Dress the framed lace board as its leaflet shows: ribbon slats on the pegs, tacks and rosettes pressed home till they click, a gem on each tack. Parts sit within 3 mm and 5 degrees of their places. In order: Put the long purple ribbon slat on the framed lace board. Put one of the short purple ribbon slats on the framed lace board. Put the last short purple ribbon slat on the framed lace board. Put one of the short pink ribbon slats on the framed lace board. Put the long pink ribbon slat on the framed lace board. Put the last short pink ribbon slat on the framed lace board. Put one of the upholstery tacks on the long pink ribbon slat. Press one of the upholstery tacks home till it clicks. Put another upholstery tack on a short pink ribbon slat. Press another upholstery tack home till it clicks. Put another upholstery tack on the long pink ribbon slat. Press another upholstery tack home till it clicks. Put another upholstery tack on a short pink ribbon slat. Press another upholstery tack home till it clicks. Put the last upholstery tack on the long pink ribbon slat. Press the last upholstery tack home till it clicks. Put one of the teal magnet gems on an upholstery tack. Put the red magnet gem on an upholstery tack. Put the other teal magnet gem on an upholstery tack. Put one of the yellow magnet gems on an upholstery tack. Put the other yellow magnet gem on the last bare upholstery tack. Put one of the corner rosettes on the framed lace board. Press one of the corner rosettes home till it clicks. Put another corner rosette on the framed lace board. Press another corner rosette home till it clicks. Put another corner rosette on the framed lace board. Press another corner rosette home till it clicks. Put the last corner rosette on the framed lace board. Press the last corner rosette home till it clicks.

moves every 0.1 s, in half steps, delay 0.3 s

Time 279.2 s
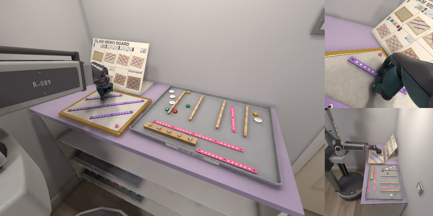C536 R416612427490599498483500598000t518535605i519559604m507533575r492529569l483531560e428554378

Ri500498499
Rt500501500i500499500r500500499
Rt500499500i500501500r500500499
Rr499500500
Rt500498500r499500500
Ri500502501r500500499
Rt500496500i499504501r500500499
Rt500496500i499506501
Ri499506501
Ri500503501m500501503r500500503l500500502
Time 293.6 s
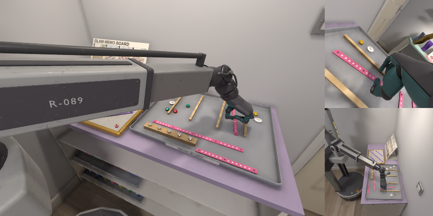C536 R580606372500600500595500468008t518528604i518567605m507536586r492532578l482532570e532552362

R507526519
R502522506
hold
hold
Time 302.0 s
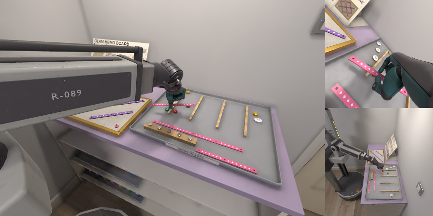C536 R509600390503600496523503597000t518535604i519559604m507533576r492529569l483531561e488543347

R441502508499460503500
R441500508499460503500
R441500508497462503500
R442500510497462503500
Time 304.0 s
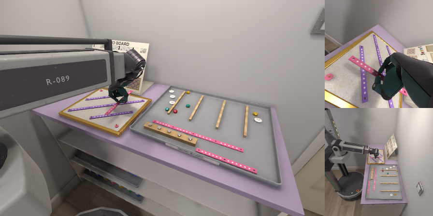C536 R447600397505600494408507540000t518535604i519559604m507533576r492529569l483531561e462543370

R443500508497462503500
R443500508497462503500
R444500509497462503500
R443500508498462505500
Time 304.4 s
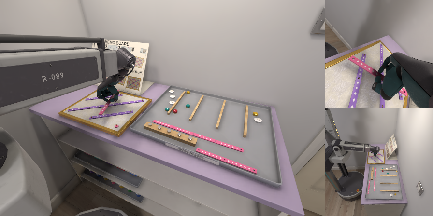C536 R434600399505600493401506513000t518535604i519559604m507533576r492529569l483531561e454543378

R443500508498464505500
R443500508497464503500
R443500508497462503500
R448500508497464503500
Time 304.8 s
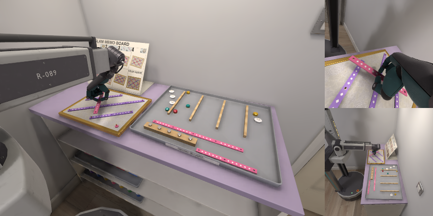C536 R422600400505600493401504485000t518535604i519559604m507533576r492529569l483531561e443544387

R453502506497470503500
R468514505499478503500
R482526502499488503500
R494522502
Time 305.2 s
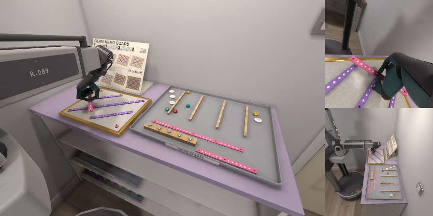C536 R410600402506600492409502460000t518535604i519559604m507533576r492529569l483531561e431545395

hold
hold
hold
hold
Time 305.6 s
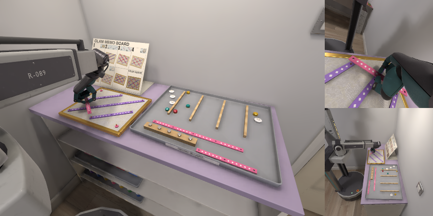C536 R406604402505599491412501453000t518535604i519559604m507533576r492529569l483531561e425548398

hold
hold
R504498501500498500500
hold
hold
R502500499
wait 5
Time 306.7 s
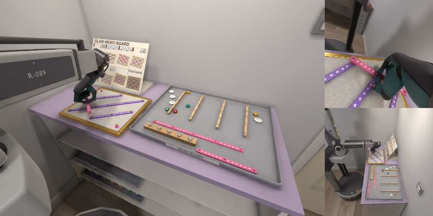C536 R407604402505600492412501452000t518535604i519559604m507533576r492529569l483531561e425548398

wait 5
R503508501
R503516501498502501500
R504520499
R504518499497502499500
hold
R503502501
hold
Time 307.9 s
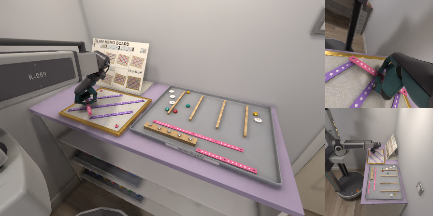C536 R407607402505599491412500453000t518535604i519559604m507533576r492529569l483531561e426551399

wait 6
R502502499
R502506499
R503508501
R503508501
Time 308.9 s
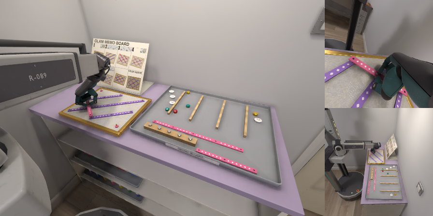C536 R407608402506599490412500453000t518535604i519559604m507533576r492529569l483531561e426552399

R502508499
R502506499
hold
R503502501
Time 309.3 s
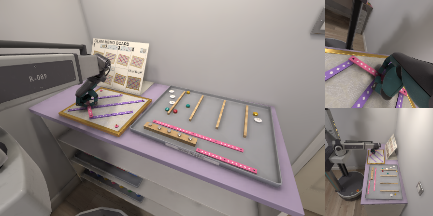C536 R407610402506599490412500453000t518535604i519559604m507533576r492529569l483531561e426553399

hold
Rt501502498
hold
R502500499
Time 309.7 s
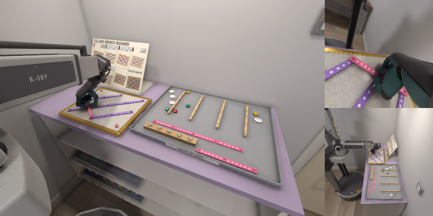C536 R407611402506599490412500453000t518535604i519559604m507533576r492529569l483531561e426554399

R502502499
R502504499
R503506501
hold
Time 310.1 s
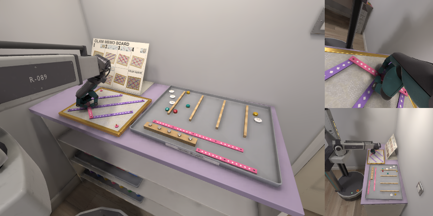C536 R407611402506599490412500453000t518535604i519560604m507533576r492529569l483531561e426554399

hold
Ri500497499
Rt500501500i500499500r500500499l500500501
Rt500499500i500501500r500499500l499500500
Rr500500499l501500500
Rt500498500r500501500l501500500
Ri500502501r500501500l501500500
Rt500497500i499504501
Rt500496500i499506501
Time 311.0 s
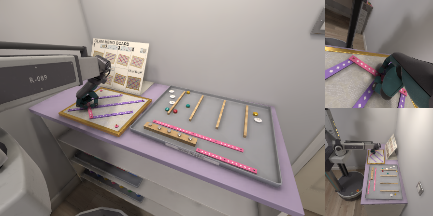C536 R407612402506599490412500453000t518534604i519560604m507533576r492529569l483531561e426555399

hold
Ri500502500m500501505r499500503l500500502
Rm500502507r499500505
Rt499500500m500502508r499500505l500499505
Rm499502506r500501503l499501507
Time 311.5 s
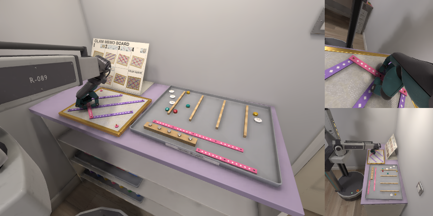C536 R407612402506599490412500453004t518530604i518565605m507533576r492529569l483531561e426555399

Rm499501504r500502504l499502507
Rr500501502
R502498499m500501502r500501502
R502492499
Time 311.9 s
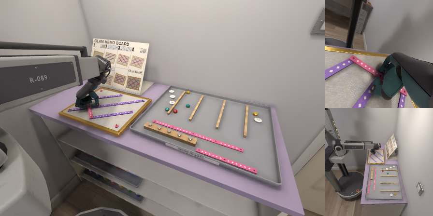C536 R407612402506599490412500453006t518530604i518566605m507535584r491530575l483530565e426555399

R502486499i499499500
R502482499
R503478501
R503466501
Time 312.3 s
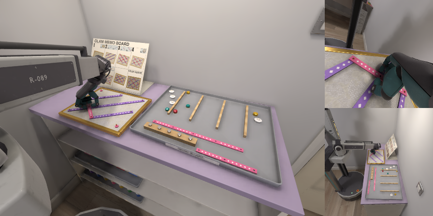C536 R407611402506599490412500453006t518530604i518566605m506536587r492531578l482532570e426554399

R502452499
R502444499
R502448499
R502466499498500501500
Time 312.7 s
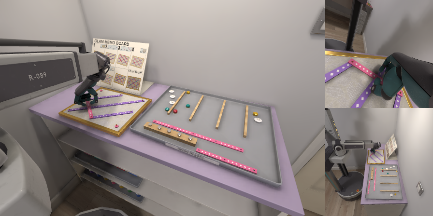C536 R407606402506599490412500453006t517530604i518565605m506536587r492531578l482532570e426550399

hold
hold
hold
hold
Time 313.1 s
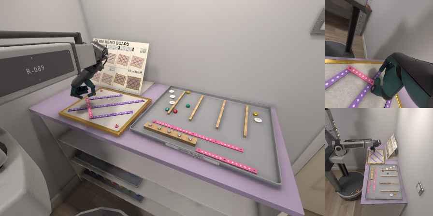C536 R407596401506599490412500453006t517530604i518565605m506536587r492531578l482532570e426542398

R503500501i500501501
Rt512506503i499508504m500502503r500500501l500500501
Rt535522500i498530509m498523527r498506515l500501506
Rt546540490i504560498m497572535r494546539l493518525
Rt536552477i508562485m496598513r492585530l482558529
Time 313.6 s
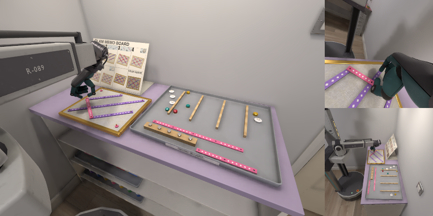C536 R407596402506599489412500453006t518530604i518566605m506536587r492531578l482532570e426542399

Rt510554468i508540484m500588485r493595503l476578509
Rt492539474i506516488r497564483l485568488
Rt492520485i503506495m502511492r500523487l494529488
Rt495503500i499494506m501494505r500506495l500509493
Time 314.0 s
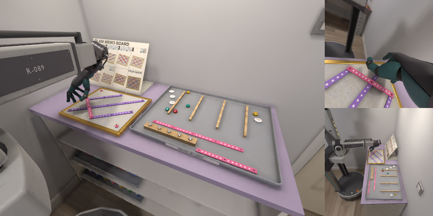C536 R407596402506599489412500453034t568574593i522628603m502617620r485591618l470566602e426542399

Rt497485511i492466523m499460521r500487508l500494504
Rt487471515i491435526m500419510r503439515l505468514
Rt475459509i495429516m502407483r506411495l515434504
Rt468458496i500446502m503432467r507418469l518428482
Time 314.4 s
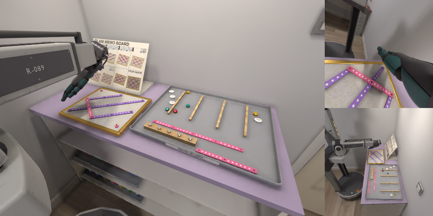C536 R407596402506599489412500453020t561601575i525633600m504639607r483633601l459614588e426542399

Rt476469493i502470496m502471473r505454463l512450471
Rt485483494i500489497m501492489l507481479
Rt495495497i500495499m500497494r501496491l505497493
R506500500t498499499i500498499r500499496l502499495
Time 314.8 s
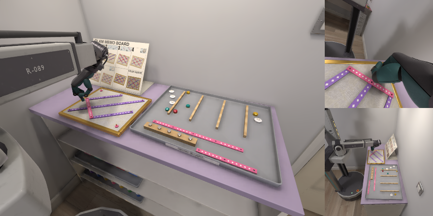C536 R407596402506599489412500453000t532557585i518557621m506541596r489539594l473542589e426542399

R530500494503508503500t499499499
R557502486506518504500
R581504477506528506500t499499499
R595504475506532506500t499500499
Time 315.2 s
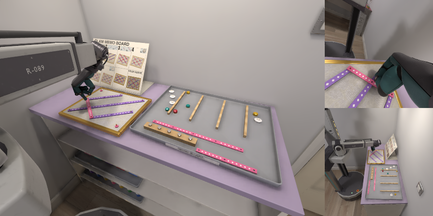C536 R408596402505599490411500453000t523546581i518551620m506537588r491532579l480533573e426542399

R603504474506534506500
R605504473506536506500
R604506471506536506500t499500500
R606506470506534506500
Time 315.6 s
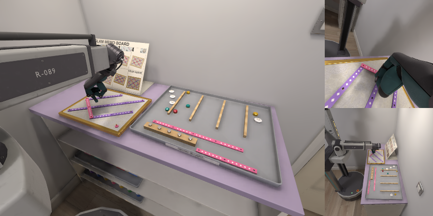C536 R424597397499600494404497472000t522545580i518550619m506536587r491532578l480532571e442542389

R605506473505534509500
R605504473505534509500
R605506473503534509500
R605506473503534509500
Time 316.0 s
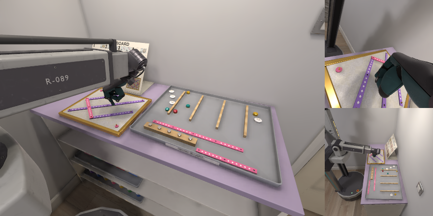C536 R445598392492600500400492497000t521545580i518550619m506536587r491532578l480532571e464544376

R605506473501534510500
R603506474501534508500
R598506476501532508500
R584508479501528508500
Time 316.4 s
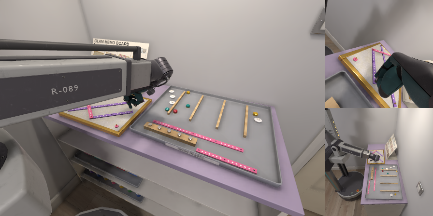C536 R467599386485599506404484522000t521545580i518550619m506536587r491532578l480532571e484547364

R555522487500518506500
R526534495499508503500
R508526499
R503510501
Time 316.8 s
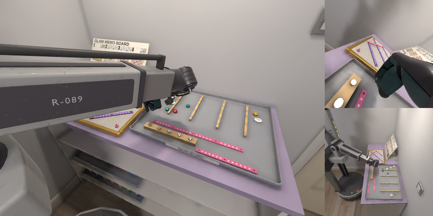C536 R485600381480597510412477542000t521545580i518550619m506536587r491532578l480532571e502551353

hold
hold
hold
hold
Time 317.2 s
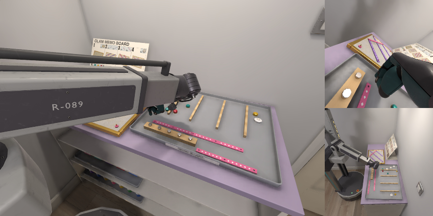C536 R487605381479597510413477544000t521545580i518550619m506536587r491532578l480532571e505555352

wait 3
R503510501
R503522501
R503526501
R502524499
R502520499
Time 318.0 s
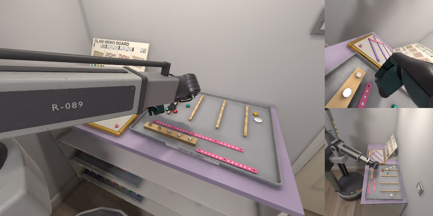C536 R487606381480597510413477544000t521545580i518550619m506536587r491532578l480532571e505555352

R503518501
R501516502
R501514502
hold
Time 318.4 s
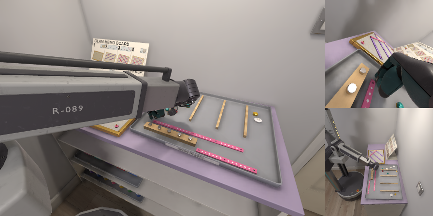C536 R487611381479597510413477544000t521545580i518550619m506536587r491532578l480532571e505560352

hold
R502504499i500499500
hold
R500506500
R501506502
hold
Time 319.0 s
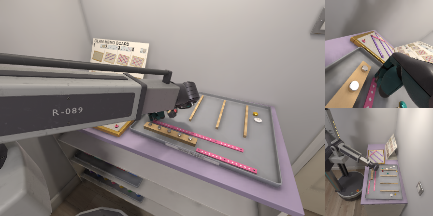C536 R487613381479597510413477544000t521545580i518551620m506536587r491532578l480532571e506562352

hold
R503502501
R502500499
R504498499i500498499
R506498498
R508500497i500499500
R511500496
R519500493i500499500
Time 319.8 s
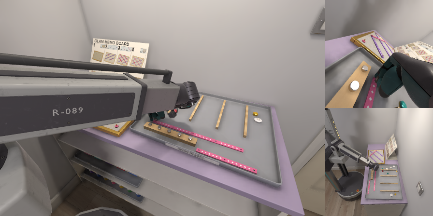C536 R487613381479597510413477544000t521545580i518549619m506536587r491532578l480532571e506562352

R524500489i500501500
R528502488
R529502485
R529500485i500499500
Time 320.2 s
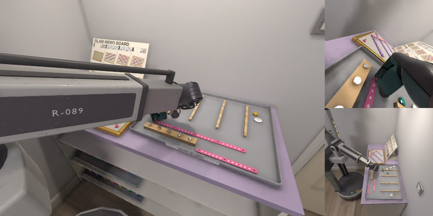C536 R490612380479597510413477544000t521545580i518549619m506536587r491532578l480532571e508562351

R526500489i500499500
R515496495
R504492499
hold
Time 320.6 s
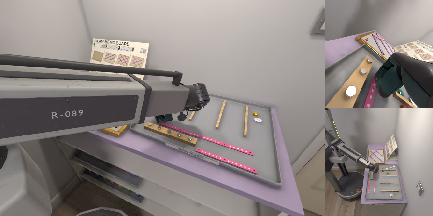C536 R496612377479597510413477544000t521545580i518550619m506536587r491532578l480532571e513562349

hold
R501500502
hold
hold
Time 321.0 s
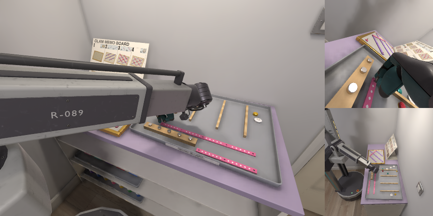C536 R497611376479597510413477544000t521545580i518550619m506536587r491532578l480532571e514561348

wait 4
R501472502
R499440503
R498424501
R500432500
R502458499
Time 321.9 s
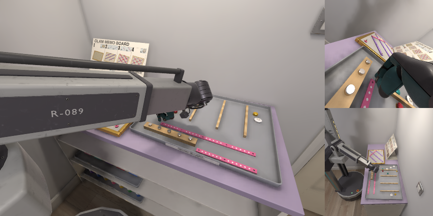C536 R497607376479597510413477544000t521545580i518550619m506536587r491532578l480532571e514559348

R503484501500500500500
R501498502
hold
hold
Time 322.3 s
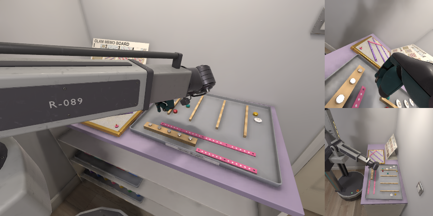C536 R497596376480597510413477544000t521545580i518550619m506536587r491532578l480532571e513548348

Rt499500506i499508502
Rt498490526i498525504
Rt495466540i498542502
Rt495449534i499544497l501500500
Ri500531495
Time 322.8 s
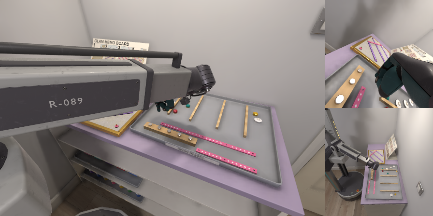C536 R497596376480597510413477544000t521545583i517554620m506537587r491532578l480532571e513548348

Rt498473503i500515496
Rt499489499l501500500
hold
R503500501500502500500t500501500i500499501
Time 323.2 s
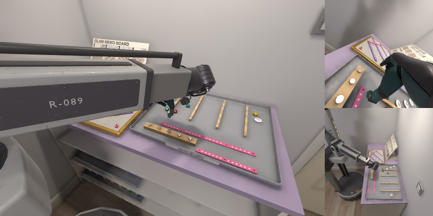C536 R497596376480597510413477544056t516497623i516601619m506536587r491532578l481532571e513548348

R506500500498510501500t500506500i500496501l501500500
R513500500494520502500t500509500i500492502
R519500500492530503500t500511500i500491503
R522502501492536503500t500510497i500492502
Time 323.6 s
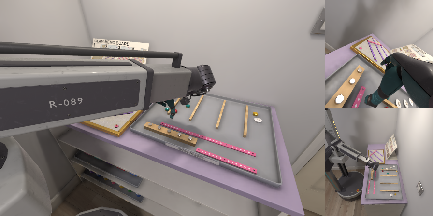C536 R497596376480597510413477545063t515492622i516603619m506536587r491532578l481532571e513548348

R523502500492538501500t500511490i500492498
R523500500492538501500t500510487i499491491
R522500501492538501500t500509488i500490486
R522500501492538503500t501509492i501490486
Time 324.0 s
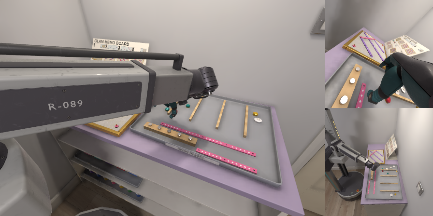C536 R501596376480598510426479564045t515505621i516593621m506536587r491532578l481532571e514547344

R523500498492538503500t501509494i502490491
R523500498494538500500t502510496i502489496
R521502499494538500500t501510498i501490499
R521502499492538501500t500505499i500495500
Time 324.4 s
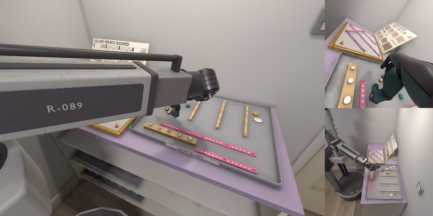C536 R505596376481598509447483583026t516517607i516580607m506536587r491532578l481532571e512547339

R521500499492538501500t500503500i500495500
R522500501494538500500
R521500499494538500500
R521502499492538501500t500498499i500498499
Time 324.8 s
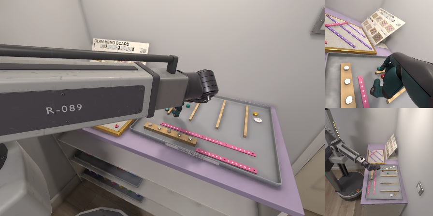C536 R510596376483598508471487595011t517527604i517570605m506536587r491532578l481532571e510546334

R521500499492538501500t500501499i500496498m500499496r500499496l501500497
R519500500494538500500t500501500i500500499m501500500r501500500l501500500
R519500500494538500500t500500501i500499500
R519502500494538500500t500501501i499502501m500501502r500500502
